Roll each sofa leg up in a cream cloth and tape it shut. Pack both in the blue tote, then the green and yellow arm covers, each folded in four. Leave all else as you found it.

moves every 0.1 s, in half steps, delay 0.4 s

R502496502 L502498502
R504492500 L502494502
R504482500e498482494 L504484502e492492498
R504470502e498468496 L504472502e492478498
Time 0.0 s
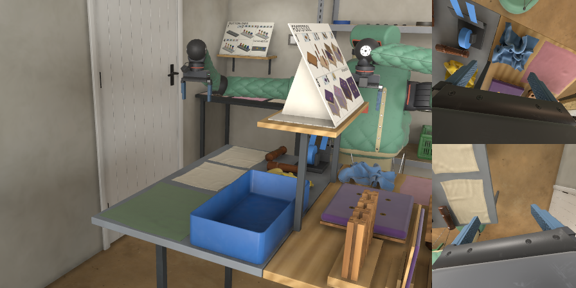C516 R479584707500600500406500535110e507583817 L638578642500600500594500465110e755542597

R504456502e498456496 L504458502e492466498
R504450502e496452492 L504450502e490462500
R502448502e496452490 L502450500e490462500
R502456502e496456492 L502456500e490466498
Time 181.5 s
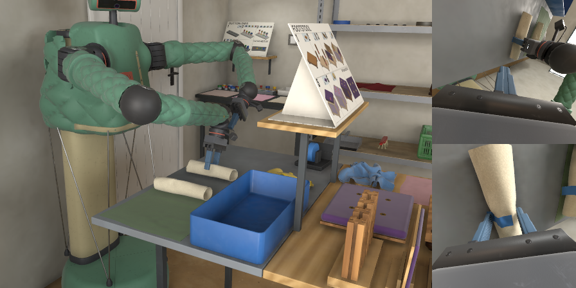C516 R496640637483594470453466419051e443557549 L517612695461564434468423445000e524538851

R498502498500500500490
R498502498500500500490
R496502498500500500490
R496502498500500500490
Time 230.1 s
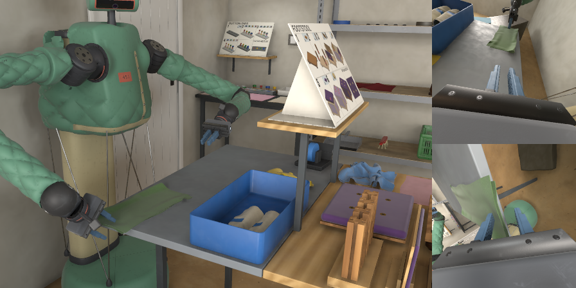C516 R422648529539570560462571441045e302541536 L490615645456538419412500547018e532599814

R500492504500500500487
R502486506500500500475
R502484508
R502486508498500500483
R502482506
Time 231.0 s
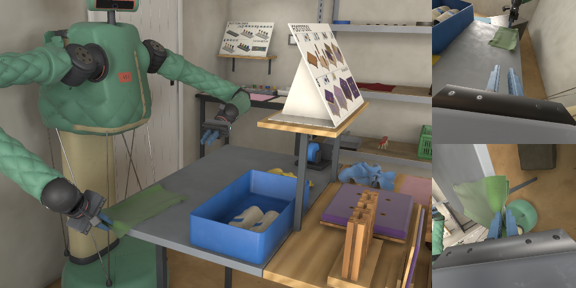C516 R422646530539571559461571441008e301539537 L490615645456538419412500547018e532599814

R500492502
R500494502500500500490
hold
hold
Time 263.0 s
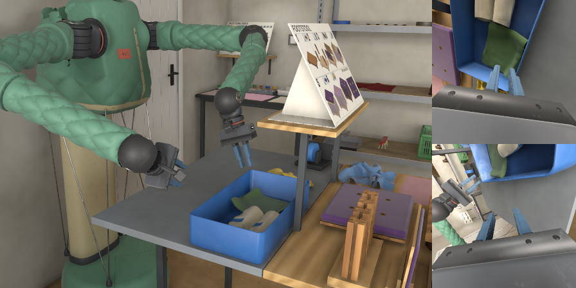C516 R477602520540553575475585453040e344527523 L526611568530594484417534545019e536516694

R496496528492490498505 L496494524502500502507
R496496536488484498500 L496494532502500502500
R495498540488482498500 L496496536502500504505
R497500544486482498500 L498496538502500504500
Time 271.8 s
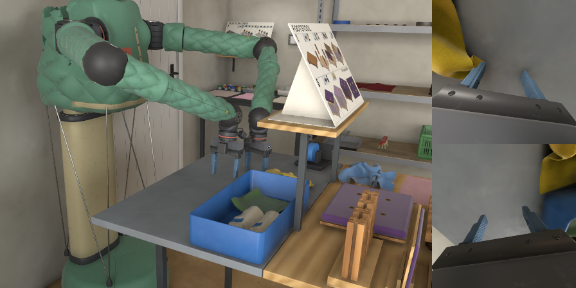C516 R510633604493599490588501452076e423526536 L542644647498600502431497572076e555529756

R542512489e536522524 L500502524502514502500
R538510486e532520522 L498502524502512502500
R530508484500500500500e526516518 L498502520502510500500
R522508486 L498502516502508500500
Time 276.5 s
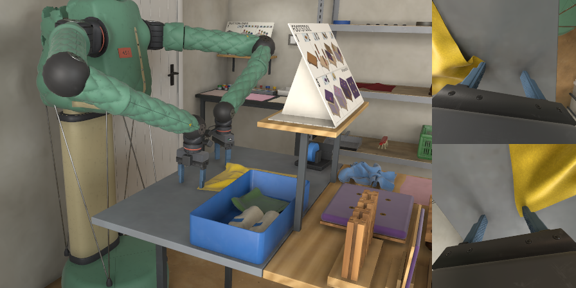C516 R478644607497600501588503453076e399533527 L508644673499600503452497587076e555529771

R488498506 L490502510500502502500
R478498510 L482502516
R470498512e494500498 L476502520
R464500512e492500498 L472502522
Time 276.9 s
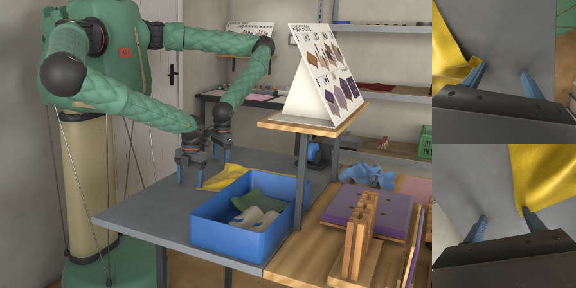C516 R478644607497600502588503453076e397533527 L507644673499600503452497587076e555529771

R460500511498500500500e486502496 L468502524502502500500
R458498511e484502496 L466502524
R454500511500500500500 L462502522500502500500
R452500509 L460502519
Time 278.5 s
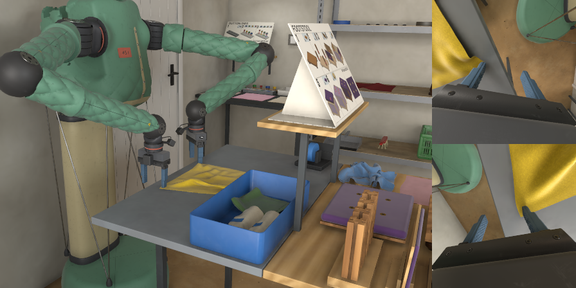C516 R444644606499600501588501453076e370533523 L479644678500600501455499590076e554537764

hold
hold
R488498504 L494502506
R478498506 L488502508
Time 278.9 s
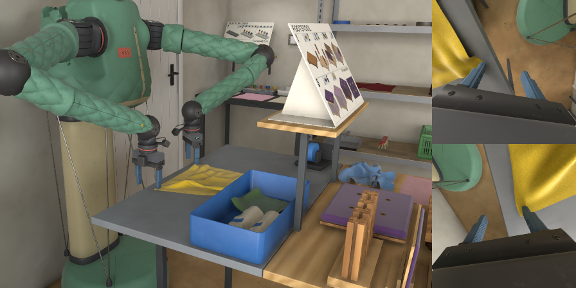C516 R440644603499600501588501453076e363532523 L476644675500600500456500590076e554539759

R472498506 L484502508
R474498504 L484502508
R486498504 L490502508
R496498504
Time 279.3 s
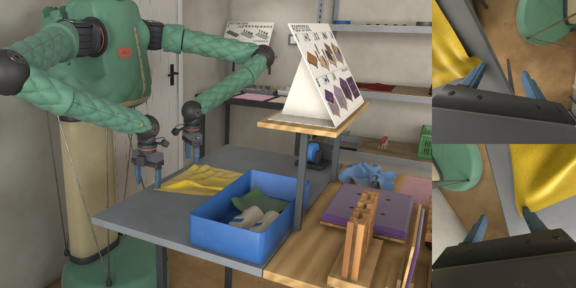C516 R439644604499600500588501453076e362532523 L475644675500600500456500590076e554539759

hold
hold
R498496502 L498496504
R498492502 L498492502
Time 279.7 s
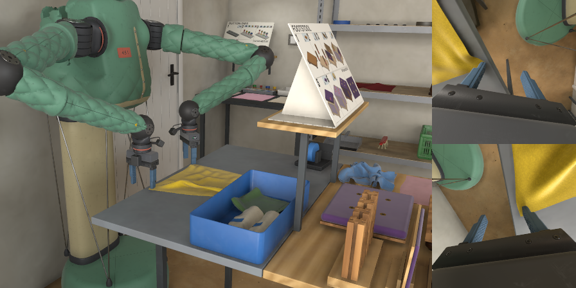C516 R435644604499600501588501453076e358532523 L473644676500600500456500590076e553540759

R500490502498500496500e504494500 L498488500498496498500
R502488502494500490500e496494498 L500486498492492494500
R504486502490500484500e492500500 L500486494488488488500
R506486500488502480500 L500488488484484484500
R508488500488500478500 L498492484480482482500
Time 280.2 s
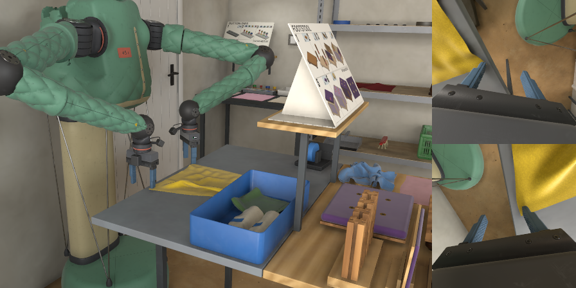C516 R435644604499600501588501453076e358532523 L473644676500600500456500590076e553540759

R510492498486500476500 L498496482478480480500e492532488
R510500500486500474500 L500502482480478480500e492534482
R512504500486500474500 L500504482480478480500
R510508498486500476500 L500506484478480480500
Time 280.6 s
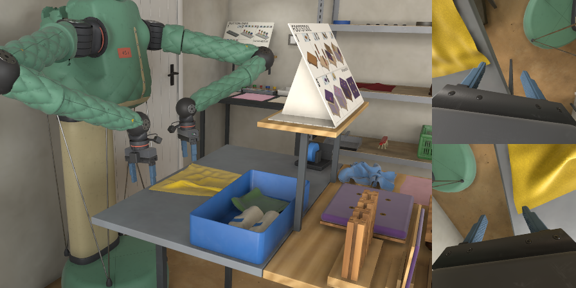C516 R436641604510599495587489453076e355532523 L473641674508599493449511585076e553542759

R510508498486500474500 L500506486476478480500
R508506500486500474500 L500506488478478480500
R506504500486500476500 L500506488480480480500
R506504500486500476500 L500506488480482480500e484534466
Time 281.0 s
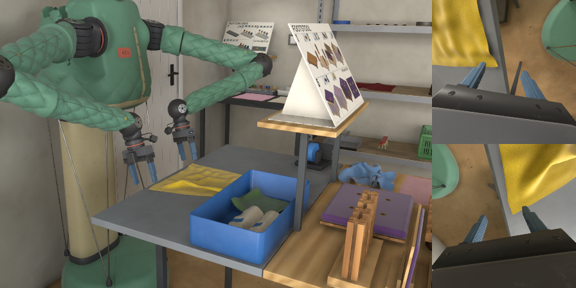C516 R439641603528595485583468455076e352535523 L473642670525595481439531573076e551550756

R506506500488500478500 L498508488480482482500e495486422
R506506500488500480500 L500506490482482484500e500440380
R506504500490500482500 L502504492486484484500e494430370
R504502500490500484500 L502504494488486486500e487450396
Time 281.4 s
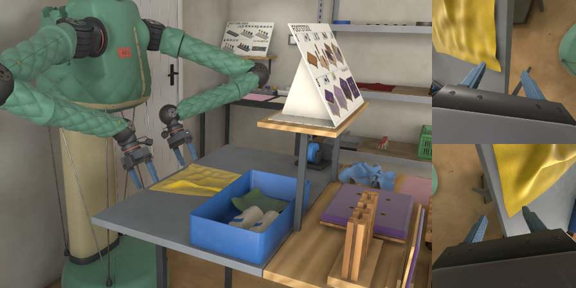C516 R441643602545586476576449459076e350541524 L474643666542586471435551557076e547561753

R502500502492500486500 L500502496490488490500e485470424
R502498504 L500500502494494494500e491484460
R500498504498500498500
hold
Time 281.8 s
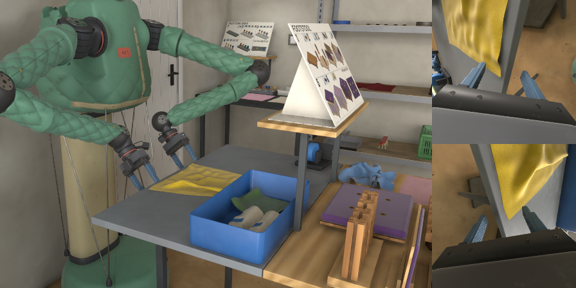C516 R442645602557576469567435464076e350546525 L474645663557575467436566540076e546554731

hold
R498502502 L498502500
R498508504e502508502 L498506498
R500512506e498516504 L500510500e498498492
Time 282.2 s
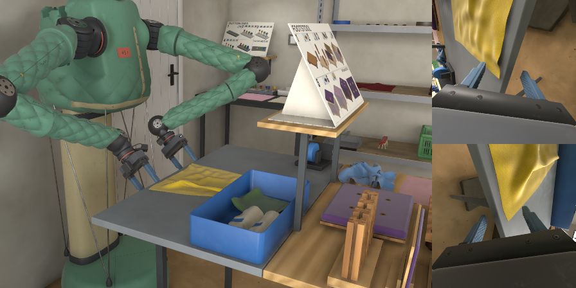C516 R443645602562571467562429466076e351548526 L474646663562570466438571533076e544550720

R502514506e496518504 L500514500e498496490
R500514504 L500514498e496500490
R500514504 L500514500500498502500e498500494
R500512506 L500510502e496500494
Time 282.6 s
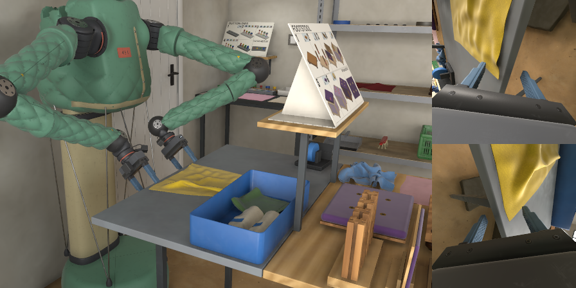C516 R443646602562571467562430466076e351549526 L474647662562571466438571534076e544550720

R500508506 L500508500e498498494
R500504504
hold
L500502502
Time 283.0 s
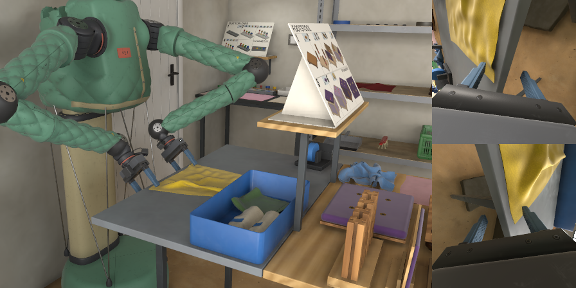C516 R443650602562571467562430466076e351553527 L474650662562571467437570533076e543551718

hold
R498502502 L498502502
R492502506 L494502506
R486502508 L488502510
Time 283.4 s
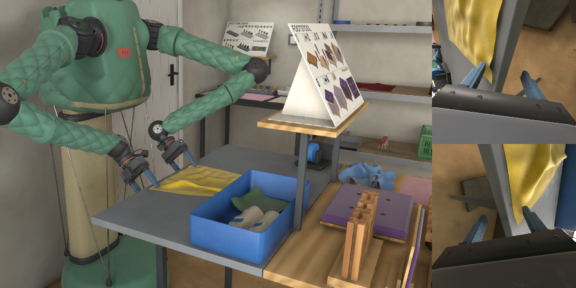C516 R443651603563570466562429466077e351554527 L474651662562571467438571533077e542551717

R482502510 L482502512e494504490
R478502512 L478500514e492504486
R476502512 L478500516e494506492
R476502512500500502500 L480502516e494508494
R480502512 L482502514e494506492
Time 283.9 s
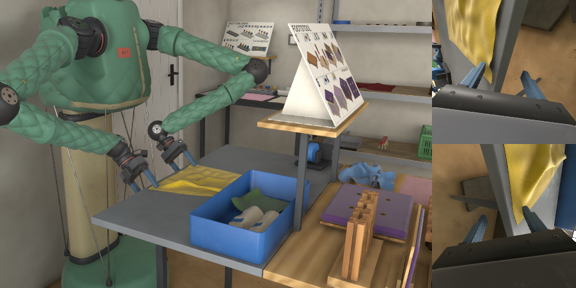C516 R442651604563570466562429467077e351554527 L473651662563570467438571533077e542551716

R484502510 L486502512
R488502506 L492502508
R494502504
hold
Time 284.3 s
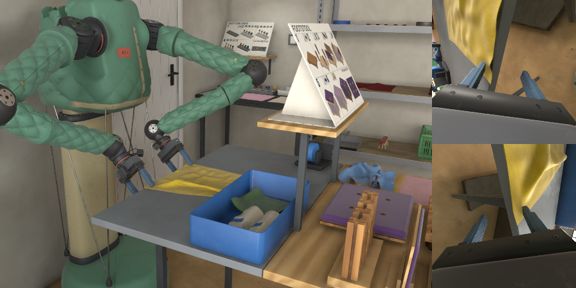C516 R438651605563570466561428467077e349555528 L469651665563570467438571533077e540553714

hold
R502498500502500502485 L502496500502500502485
R504492498502500502471 L504492498502500502471
R506488498 L508488498
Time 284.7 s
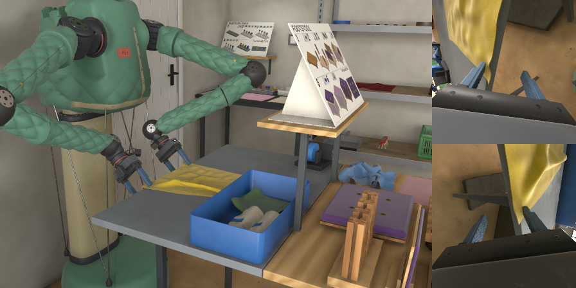C516 R436651606563570466561428467077e348555528 L468651666563570466438571533077e540554713

R504490500500500502470 L508486498500500500461
R504498498 L504492500
R504502498502500504487 L504500500502500504486
R506496496 L506496498
R504498498502500506487 L506498500502500504488
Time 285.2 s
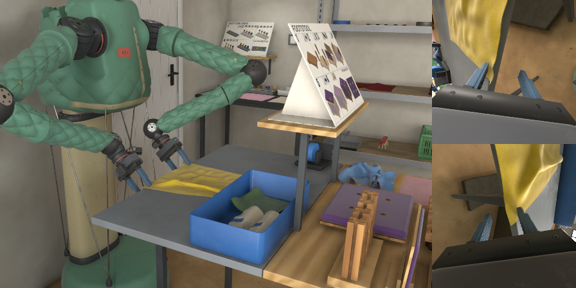C516 R437649606563570466561428467049e347554528 L469649665563571467438571533055e541552713

R506494498 L508494498
R504496498502500504493 L506496500502500502493
R504490498 L506490500
R502492498 L504492500
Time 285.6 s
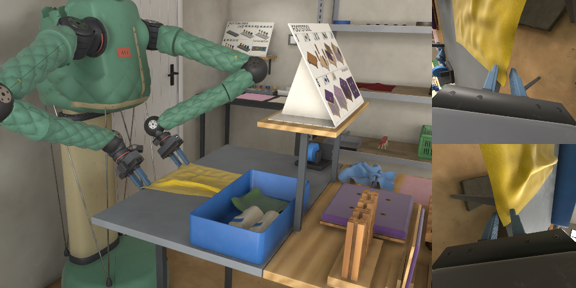C516 R438647605564569466561428467025e347553527 L470647664563570466438571533025e541549713

R502490500500500502495 L504490500500500502500
R500490502 L502490502500500502495
R500494504
hold
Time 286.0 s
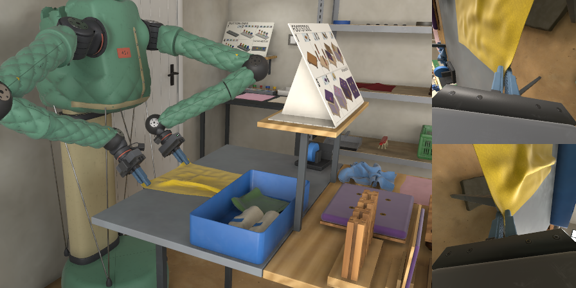C516 R440645604563570466562429467007e347551527 L471645664563570467438571533006e542547714

hold
hold
R506490498502500500500e502486496 L504490498
R512480492502500502500e502476494 L512480494502500504500
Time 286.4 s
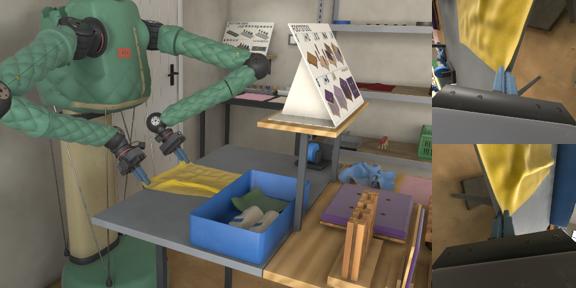C516 R440643604562571466562429467002e346550527 L472643663562571467437570533002e543546715

R516474490502500506500 L518474490502500506500
R520468488504500508500 L520470488504500506500
R522464484504500508500 L522464484504500508500
R524456478504500508500 L524456480504500510500e516440522
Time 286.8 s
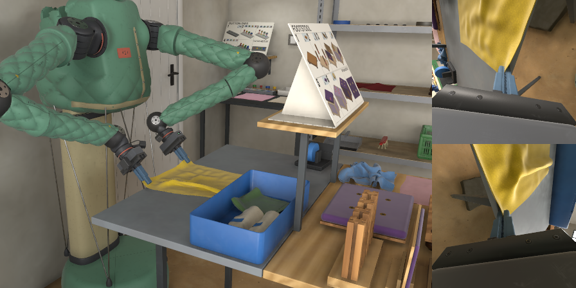C516 R441642603562571467562430466002e347549527 L473642663562571467437570534002e543545715

R524450478506500510500 L526452478506500510500
R524446476506500510500 L526448476506500510500
R524444472506500512500 L524442474506500512500
R524440470508500514500e488454496 L522438472506500514500
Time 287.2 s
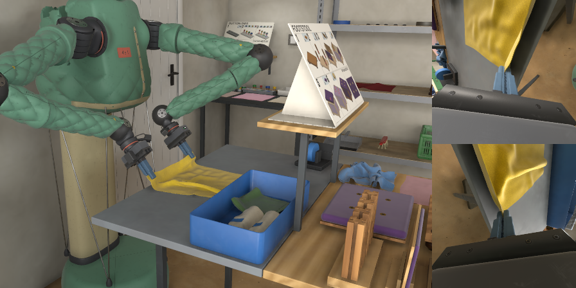C516 R446635600558575469566434464002e346544526 L478635659558576469433565535002e546536720

R518432468508500514500e482450498 L518434470508500516500
R516426466508500516500e480452498 L516430466508500516500
R510428464508500516500e478460502 L512430464508500516500
R506426462508500516500e474460502 L508426462510500516500
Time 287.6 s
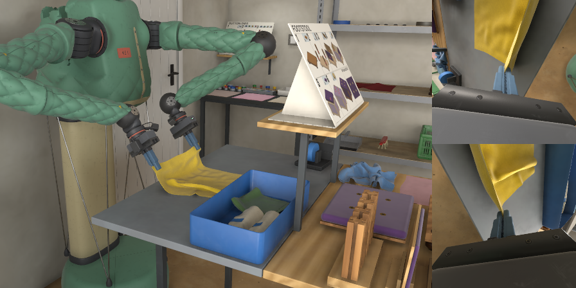C516 R451624594551582473572442461002e343535524 L483624653551582473428558538002e550523726

R503424460510500518500e476464504 L503424458510500518500
R497426460510500518500 L497426458510500518500
R491424456510500518500 L491424456510500518500e494458494
R485426456510500518500 L485428456508500518500e490464484
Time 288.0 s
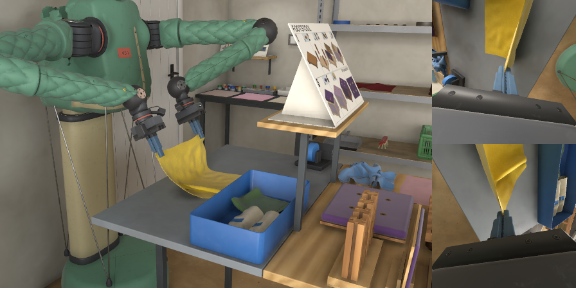C516 R454609585541589478578453458002e337525524 L487609645541589478422546541002e551509731

R477430454508502518500 L477432456508500518500
R471434454508502518500 L471434454508500518500
R463440454508500516500 L463440454510500516500
R459444455508500516500 L459444453508500514500
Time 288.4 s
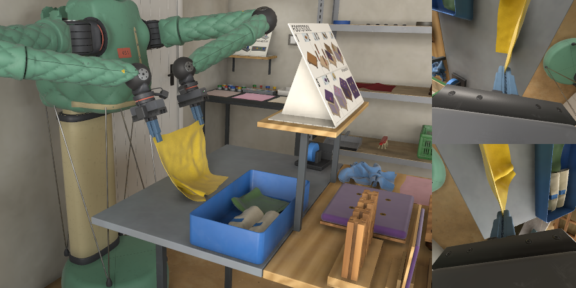C516 R453593576529595485583468455002e329519526 L486593635528595485416532544002e550497731

R453452455508500516500 L453452455506502514500
R449458457508500514500 L451458457506500514500e479498446
R447464459506500512500 L447466459506500512500
R444470461504500510500 L444470461506500510500
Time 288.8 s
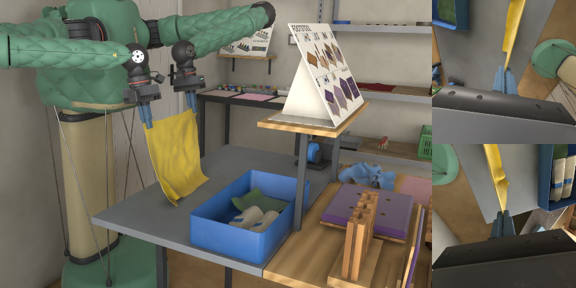C516 R446579565517598491586481453002e319516529 L479579625516598492413518546002e547492725

R446480465504500508500 L446478465504500508500
R448484469502500508500 L448484469502500506500
R450488473502500506500 L448490473502500506500
R454492475502500506500 L454492475502500506500
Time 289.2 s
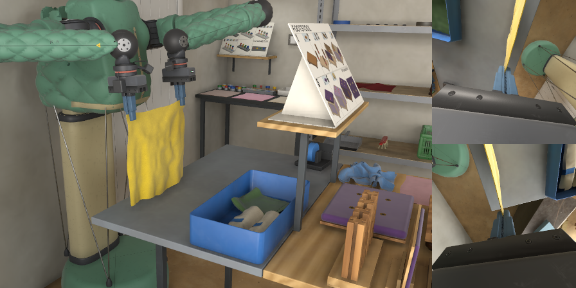C516 R435571555507600497588492453002e309517533 L468571614507600497412508547002e543490714

R458494479 L458496479502500504500
R462496484502500504500 L462498484
R468498488e480510514 L468498488500500502500
R474498490e486512510 L474498490
